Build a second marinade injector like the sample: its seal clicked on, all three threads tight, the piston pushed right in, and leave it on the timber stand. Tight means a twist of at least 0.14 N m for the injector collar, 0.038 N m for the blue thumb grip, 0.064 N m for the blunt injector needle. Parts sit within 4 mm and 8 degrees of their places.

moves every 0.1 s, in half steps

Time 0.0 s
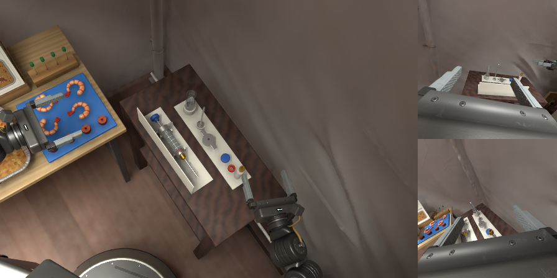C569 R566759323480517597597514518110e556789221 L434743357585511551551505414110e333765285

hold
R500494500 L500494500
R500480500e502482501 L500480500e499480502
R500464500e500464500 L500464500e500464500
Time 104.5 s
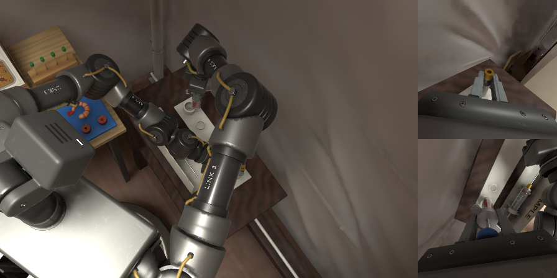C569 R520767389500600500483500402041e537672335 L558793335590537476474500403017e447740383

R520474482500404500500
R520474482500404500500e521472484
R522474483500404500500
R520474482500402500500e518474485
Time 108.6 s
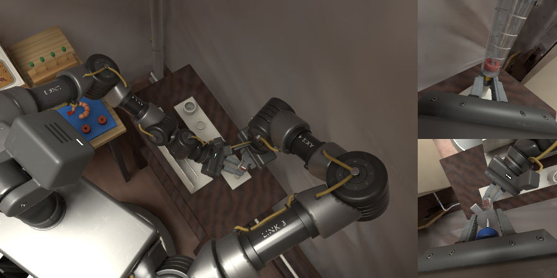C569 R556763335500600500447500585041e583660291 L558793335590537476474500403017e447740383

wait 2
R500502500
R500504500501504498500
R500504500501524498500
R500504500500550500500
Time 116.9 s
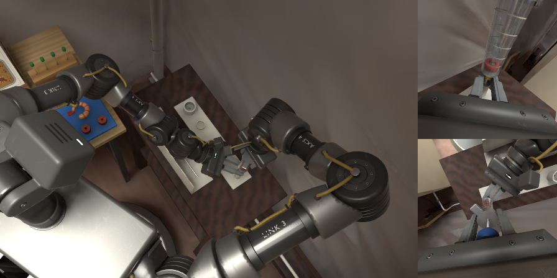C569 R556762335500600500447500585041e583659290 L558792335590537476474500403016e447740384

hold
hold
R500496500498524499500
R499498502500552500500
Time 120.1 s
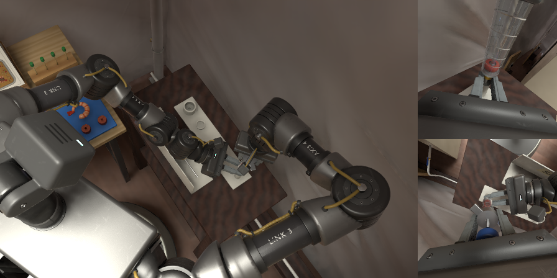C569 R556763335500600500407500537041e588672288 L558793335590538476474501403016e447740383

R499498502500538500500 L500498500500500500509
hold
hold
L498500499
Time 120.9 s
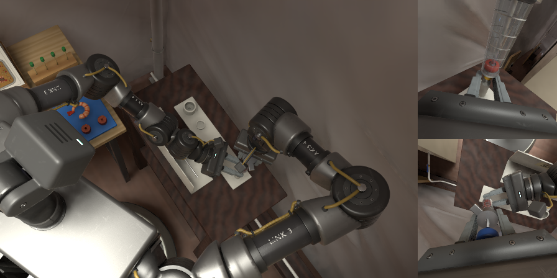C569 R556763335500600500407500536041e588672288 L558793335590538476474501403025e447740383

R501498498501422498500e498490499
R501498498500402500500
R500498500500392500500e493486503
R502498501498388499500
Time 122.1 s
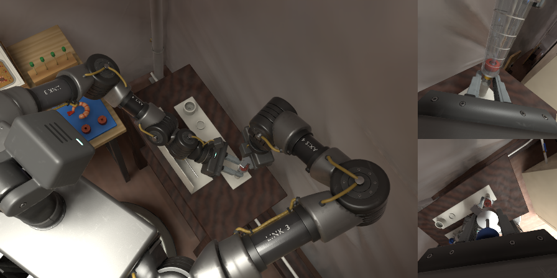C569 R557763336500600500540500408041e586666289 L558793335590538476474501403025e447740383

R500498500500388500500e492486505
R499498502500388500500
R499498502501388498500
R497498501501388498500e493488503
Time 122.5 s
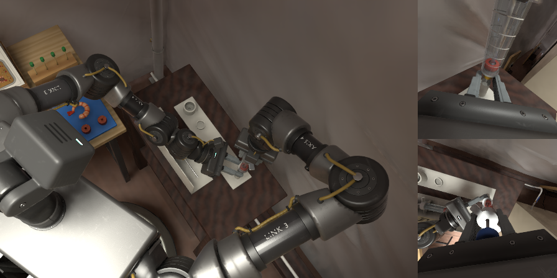C569 R557763336500600500594500467041e585664290 L558793335590538476474501403025e447740383

R498498499500388500500
R498498499500388500500
R498498499500390500500e493488503
R498498499500388500500
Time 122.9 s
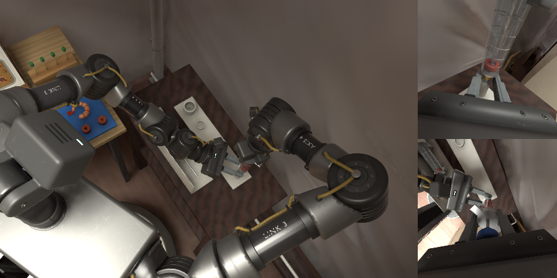C569 R556763336500600500589500546041e584662290 L558793335590538476474501403025e447740383

R497498501500388500500e503506499
R498498499500388500500
R499498497500390500500
R498498499500388500500
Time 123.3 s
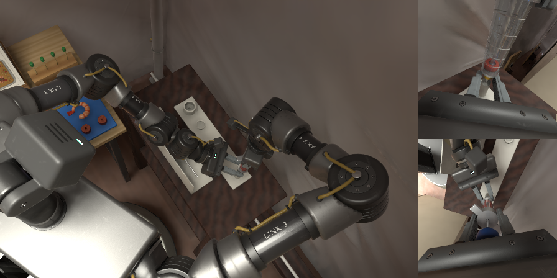C569 R556763335500600500527500596041e584662290 L558793335590538476474501403025e447740383

R498498499501388498500e493488503
R498498499501392498500
R501498498500408500500
R501498498500432500500 L500500500500500500474
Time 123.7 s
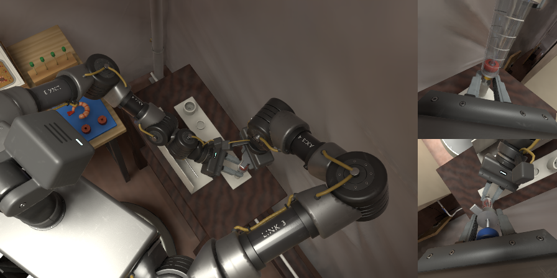C569 R556763335500600500457500590041e583660291 L558793335590538476474501403025e447740383

R500498500500462500500
hold
hold
hold
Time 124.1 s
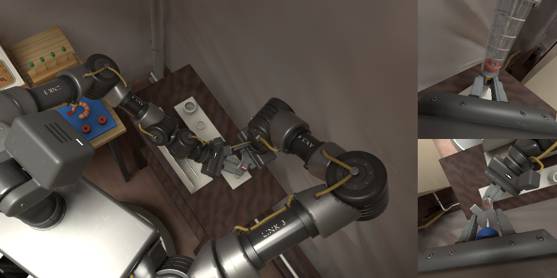C569 R556763335500600500447500585041e583660291 L558793335590538476474500403017e447740383

R500498500500500500500
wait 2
R498498499500524500500e497496501
R498498499500552500500
R500498500500580500500
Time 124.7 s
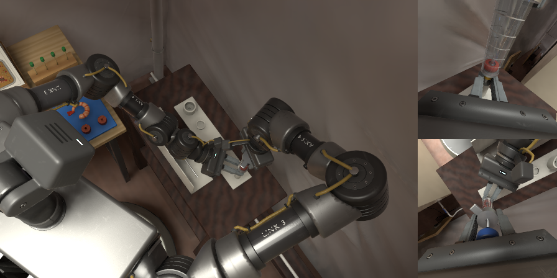C569 R556763335500600500470500595041e583660291 L558793335590538476474501403017e447740383

R500498500500600500500
R500498500500610500500e503508499
R499498502500610500500
R499498502500610500500
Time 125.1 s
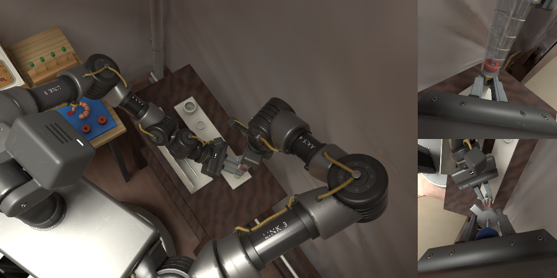C569 R556763336500600500547500588041e584662290 L558793335590538476474500403017e447740384

R499498502500612500500
R502498501500612500500e503506499
R502498501500610500500
R500498500500612500500
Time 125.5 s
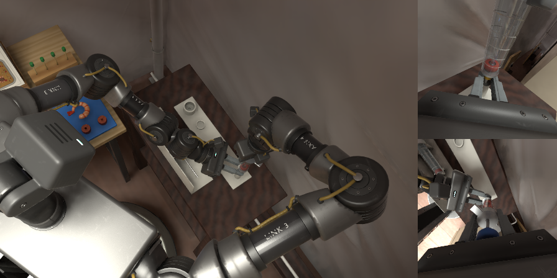C569 R556763336500600500597500526041e585664290 L558793335590538476474500403017e447740384

R500498500500612500500
R501498498500610500500e505508496
R501498498500612500500
R501498498500612500500
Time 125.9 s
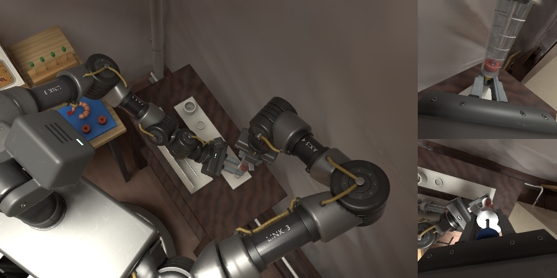C569 R557763336500600500585500447041e587667289 L558793335590538476474501403017e447740383

R501498498500612500500e501504498
R501498498500612500500
R501498498498612499500
R499498497498610499500
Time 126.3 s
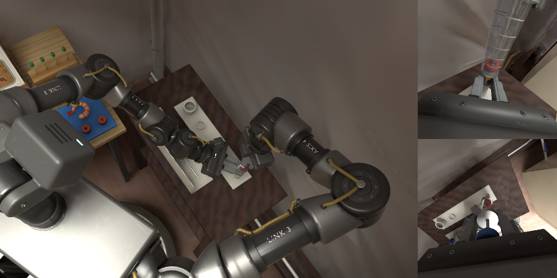C569 R557763335500600500520500402041e587669289 L558793335590538476474500403017e447740384

R499498497500612500500e503508499
R499498497500612500500
R498498499498614499500
R498498499498612499500e498500503
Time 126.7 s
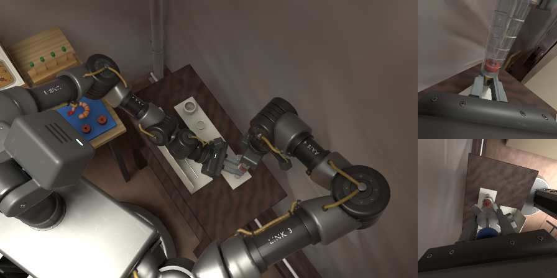C569 R557763335500600500442500419041e588671288 L558793335590538476474501403017e447740383

R498498499500612500500e495484501
R497498498500612500500
R496496500500612500500e500500500
R497498501500610500500
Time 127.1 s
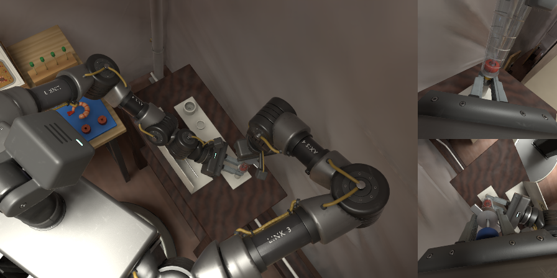C569 R556763335500600500401500487041e588670289 L558793335590537476474501403017e447740383

R499498502502608501500e505508496
R500498500502592501500
R498498499500568500500 L498500499500500500515
R498498499500536500500 L498500499500500500509
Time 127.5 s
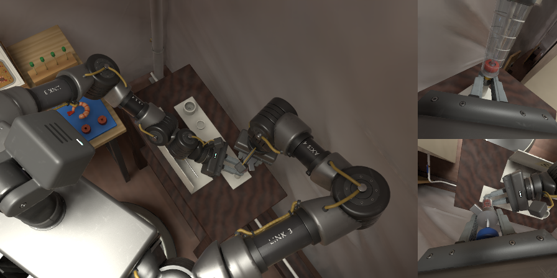C569 R556763335500600500410500544041e588672288 L558793335590538476474500403023e447740383

R499498502500514500500
R500498500 L500498500
hold
hold
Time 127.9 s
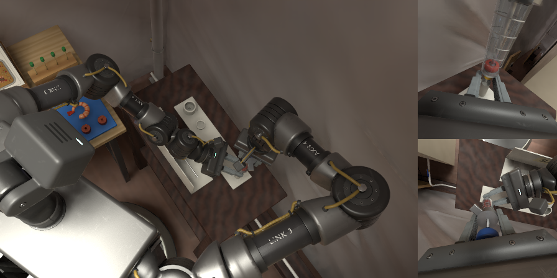C569 R556763335500600500412500547041e589672288 L558793335590538476474500403026e447740383

R498498499501496498500
R498498499501476498500e497492501
R500498500500450500500
R500498500500426500500
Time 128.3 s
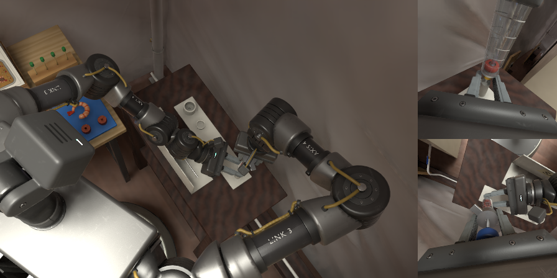C569 R556763335500600500403500523041e588672288 L558793335590538476474500403026e447740383

R500498500500410500500e497490501
R500498500500400500500
R502498501500398500500
R502498501500398500500e492488505
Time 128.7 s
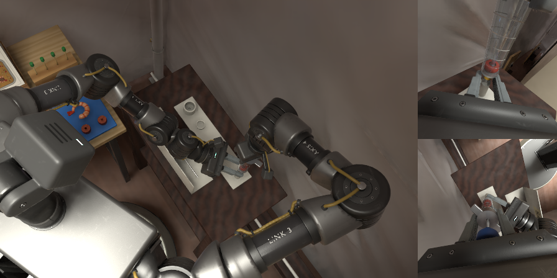C569 R557763335500600500412500453041e588670288 L558793335590538476474500403026e447740383

R500498500501400498500
R500496500501398498500
R500498500500398500500
R500498500500398500500e493486503
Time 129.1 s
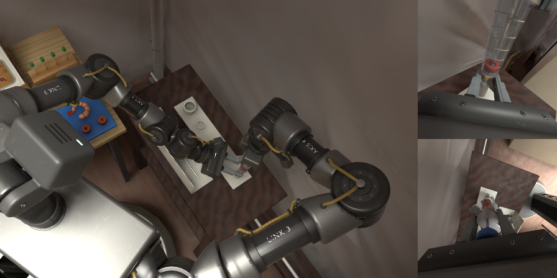C569 R557763335500600500466500406041e587668289 L558793335590538476474500403026e447740384

R500498500500398500500
R499496502500398500500
R499498502500398500500
R499498502501398498500e495490504
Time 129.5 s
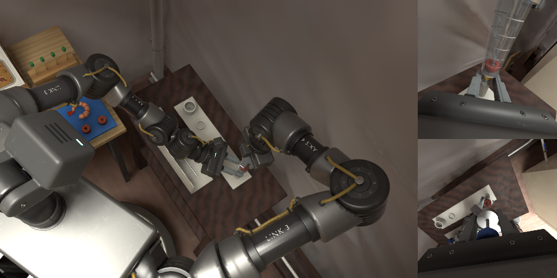C569 R557763335500600500540500408041e586666289 L558793335590538476474500403026e447740384

R500498500501402498500
R499498502500416500500e492486505
R499498502500434500500
R500498500500462500500
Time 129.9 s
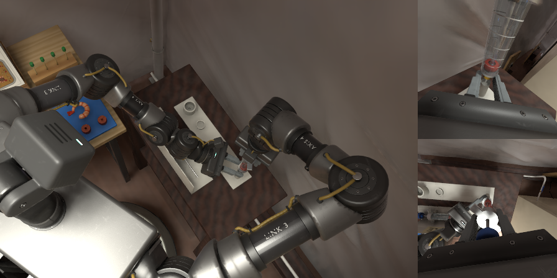C569 R557763336500600500582500443041e585664290 L558793335590538476474500403026e447740383

hold
R498498499500498500500
L500500500500500500474
hold
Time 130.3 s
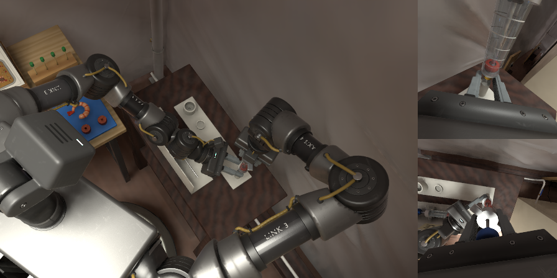C569 R557763336500600500584500445041e585664290 L558793335590538476474500403026e447740383

R500498500
hold
hold
hold
R500498500500504500500 L498498499
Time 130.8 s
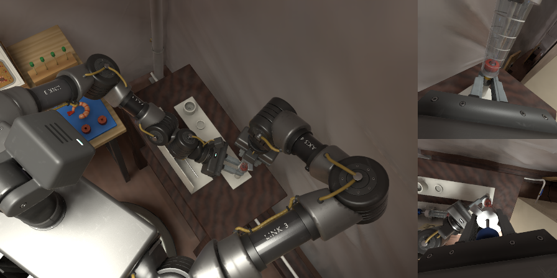C569 R557763336500600500584500445041e585664290 L558793335589538476474500403017e447740383

R500498500500524500500
R500498500501550498500
R501498498501574498500
R501498498500592500500e504508498
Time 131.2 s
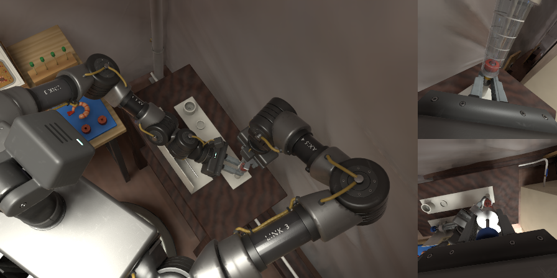C569 R557763335500600501554500416041e586665289 L558793335589538476474500403017e447740384

R501498498500600500500
R498498499500600500500
R498498499500602500500e503508499
R498498499500602500500
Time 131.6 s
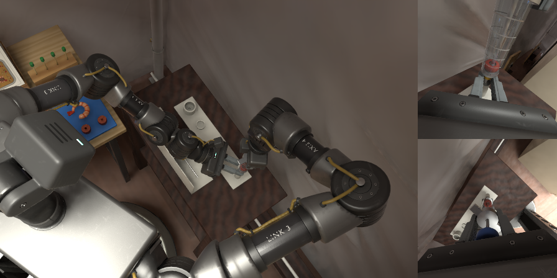C569 R557763335500600500483500401041e587667289 L558793335590538476474500403017e447740384

R498498499500602500500e500502500
R498498499500602500500
R498498499500600500500
R498498499502602501500
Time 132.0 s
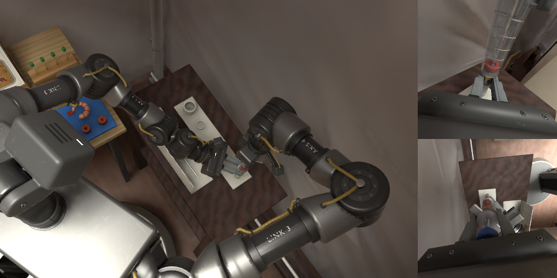C569 R557763335500600500421500439041e587669289 L558793335589538476474500403017e447740384

R498498499502604501500e505510496 L500500500
R498498499500602500500
R497498501500602500500e503506499
R497500501500600500500
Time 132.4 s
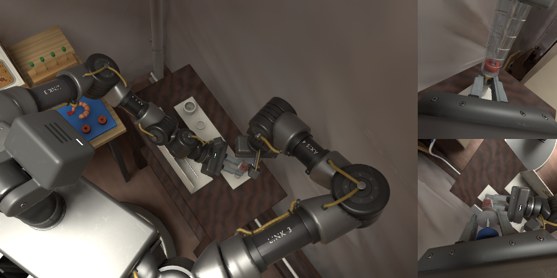C569 R556763335500600500400500509041e588671289 L558793335589538476474500404017e447740384

R498500499502586501500
R498498499502566501500e502504497
R500498500500538500500
R499498502500514500500
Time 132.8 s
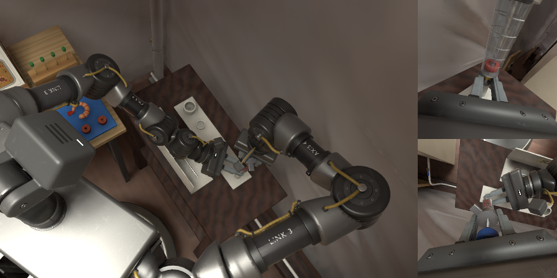C569 R556763335500600500411500546041e588672288 L558793335589538476474500403017e447740384

hold
hold
L500500500500500500529
hold
hold
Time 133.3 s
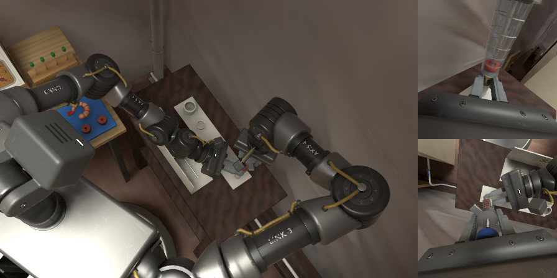C569 R556763335500600500412500547041e588672288 L558793335589538476474500404019e447740384

L498498499
hold
hold
L500496500499496497500
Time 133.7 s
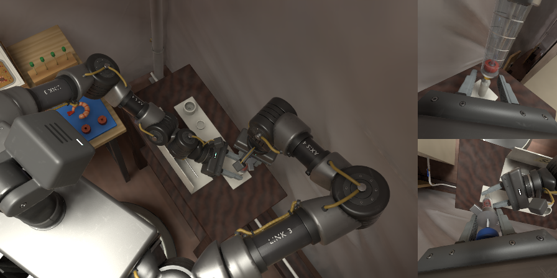C569 R556763335500600500412500547041e588672288 L558793335589538476474500403046e447740384

L503476499500482493500
L503452499498464487500
L502438501498456485500
L500436500499454483500
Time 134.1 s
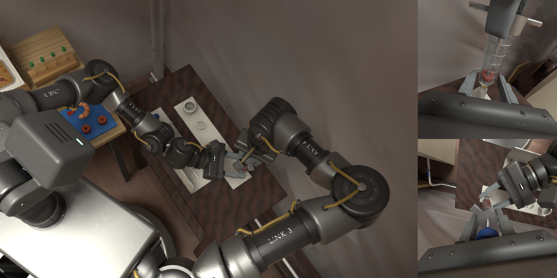C569 R556763335500600500412500547041e588672288 L558784335595530495495500400046e446745381

L501434503501452482500e528532445
L501440503503452483500e544524433
L499454502503462488500
L497468501503474490460
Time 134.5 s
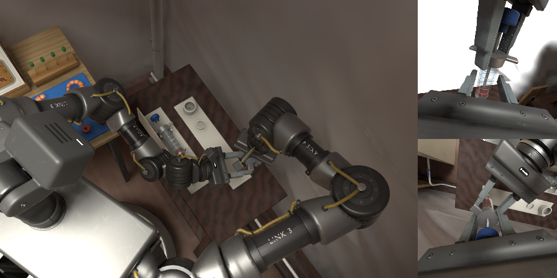C569 R556763335500600500412500547041e588672288 L558772335595520525526500403046e453750369

L499482502501486494460
L499494502501494498460
L498498499501498498467
R500500500500502500515
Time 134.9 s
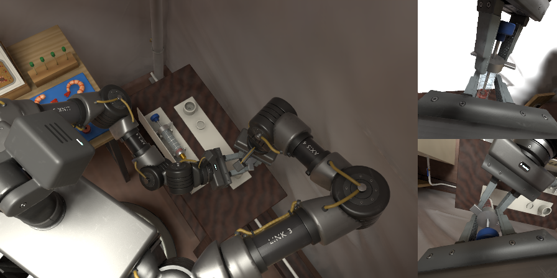C569 R556763335500600500411500546041e588672288 L558770336593518531532500405032e455750366

hold
R500500500
L500498500
R498494499
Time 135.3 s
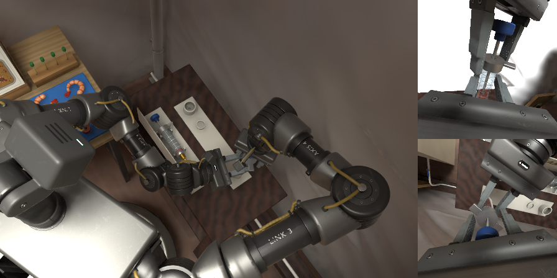C569 R556763335500600500412500547056e588672288 L558770336593517532532501405032e456750365

R498468499e493468496
R498436499e486434489
R498410499e482422483
R499400497e479418476
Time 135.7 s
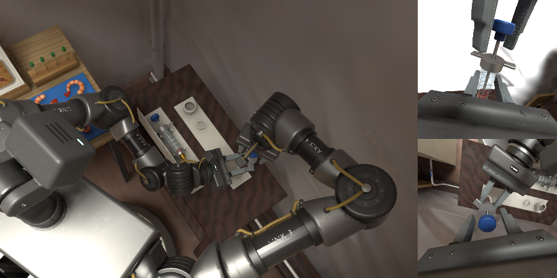C569 R556751335500600501412500547056e586661286 L558770336593517532532500405032e456750365

R502406492500494500500e476418470
R507418484500484500500 L500494500
R516434470497472501500 L500468500
R522446459497462501500 L501440498
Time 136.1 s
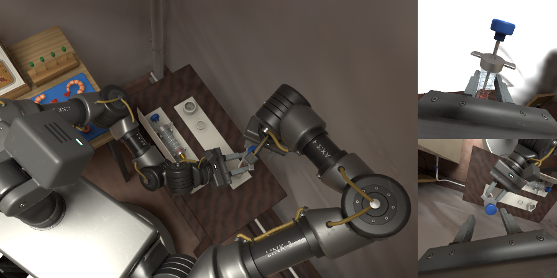C569 R558734332500600500407500537056e583648278 L558767336593517532532500405032e456749366

R523456453500458500500e496460440 L501424498
R522464455500460500500e494460440 L500424500
R516472465500468500500e496476456 L496436507504500505500
R509482477498480499500 L495456516509500512500
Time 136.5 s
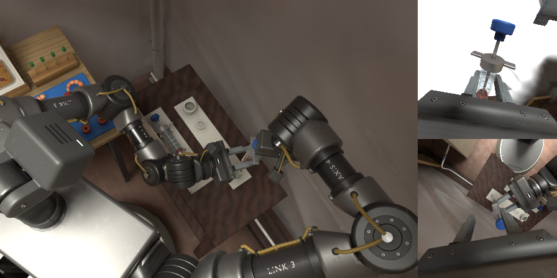C569 R562726323500600501400500510056e583641266 L558753336593519532532502405032e459742370

R505492491498490499500 L493486531515502525500
L491510543523504535500
L486522550527506541500
L484524551526510543500e445558502
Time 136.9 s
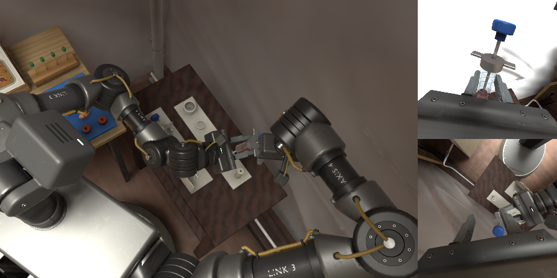C569 R563725322500600500400500505056e583640264 L557753344587535534527523407032e454742376

L481526552525512545500e451568480
L481528552525512545500e466568459
L483530553523514544500e484560444
L481532556523514544500e502544443
